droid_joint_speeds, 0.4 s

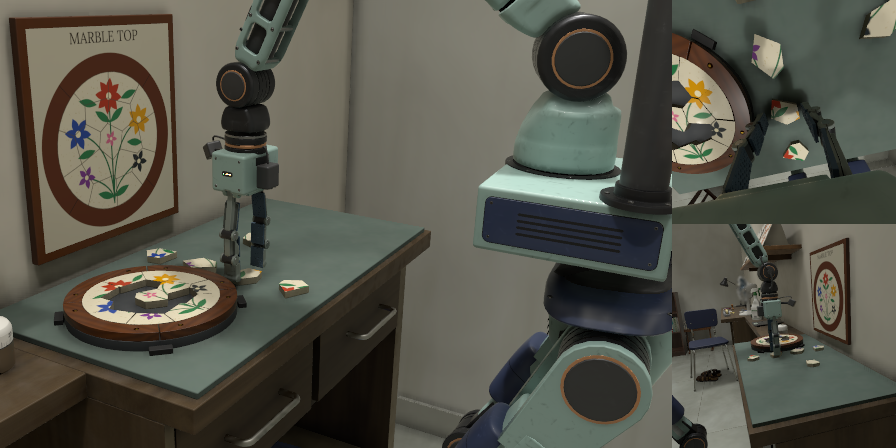R joints -16 45 -8 110 12 26 1, 485 73 45, 1 0 -100, -3 -100 0, 60. Torso joints 368. Base. Camera -116 1009 468, 41 -86 -31, -90 -44 4

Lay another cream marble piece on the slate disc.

[0.00, 0.03, 0.01, -0.01, 0.00, -0.02, 0.00, 0.57, 0.000, 0.000, 0.000, 0.000]
